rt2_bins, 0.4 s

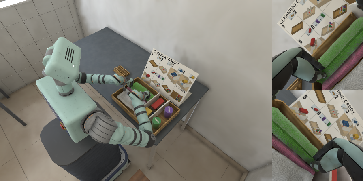R 490 -90 867, 17 0 -99, 99 0 17, 3, tips 12 30 104, 15 47 105, 4 46 105. L 491 84 868, 18 0 -98, -98 0 -18, 3, tips 13 -27 105, 18 -43 106, 2 -43 106. Base. Camera -53 -559 1858, 43 46 -78, 73 -68 0

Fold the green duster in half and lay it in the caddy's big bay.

0 128 128 128 128 128 128 196 127 112 133 129 140 131 128 137 130 128 128 128 128 128 128 195 127 144 133 128 111 131 128 117 130 128 128 128
